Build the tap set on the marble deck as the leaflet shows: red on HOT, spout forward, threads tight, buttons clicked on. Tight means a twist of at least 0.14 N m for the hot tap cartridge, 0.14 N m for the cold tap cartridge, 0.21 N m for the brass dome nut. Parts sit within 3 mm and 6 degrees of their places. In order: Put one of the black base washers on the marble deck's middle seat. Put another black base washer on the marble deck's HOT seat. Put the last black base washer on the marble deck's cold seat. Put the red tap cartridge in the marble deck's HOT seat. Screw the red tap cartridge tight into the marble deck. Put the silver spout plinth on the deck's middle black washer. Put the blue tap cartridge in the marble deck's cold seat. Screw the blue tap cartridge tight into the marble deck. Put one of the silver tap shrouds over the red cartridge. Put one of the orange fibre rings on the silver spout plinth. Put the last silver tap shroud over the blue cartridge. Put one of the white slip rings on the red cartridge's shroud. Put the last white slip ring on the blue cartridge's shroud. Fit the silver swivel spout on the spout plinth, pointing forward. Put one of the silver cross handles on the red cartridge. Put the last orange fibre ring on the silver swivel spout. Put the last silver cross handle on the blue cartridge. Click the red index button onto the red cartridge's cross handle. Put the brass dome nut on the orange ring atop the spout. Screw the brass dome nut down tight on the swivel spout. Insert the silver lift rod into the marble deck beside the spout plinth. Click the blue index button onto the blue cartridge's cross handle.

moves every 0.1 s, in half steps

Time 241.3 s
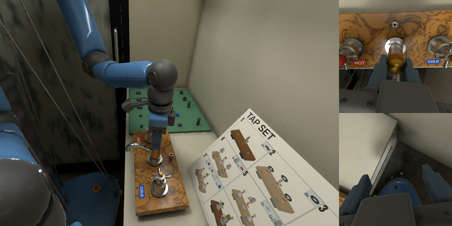C533 R473598259519597484434500425094e406567319 L496597348500600500489500401031e436556399

L499500502500602500500
L499500502500602500500
L499500502500604500500
L499500502500604500500
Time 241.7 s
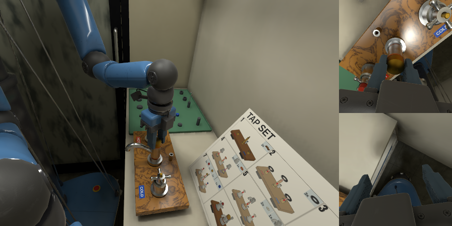C533 R473598259519597484434500425094e406567319 L495597348500600500423500436031e436556399

L499500502502598501500
L499500502502590501500
L500498500500566500500
L500498500500542500500
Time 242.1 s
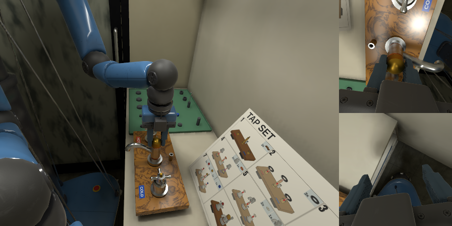C533 R473598259519597484434500425094e406567319 L495597348500600500401500486031e436556399

L500498500500524500500
hold
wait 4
L501498498
hold
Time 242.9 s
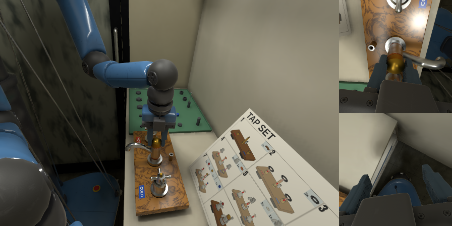C533 R473598259519597484434500425094e406567319 L495597348500600500400500492031e436556398

hold
L501498498498502499513
hold
L501498498500502500500
hold
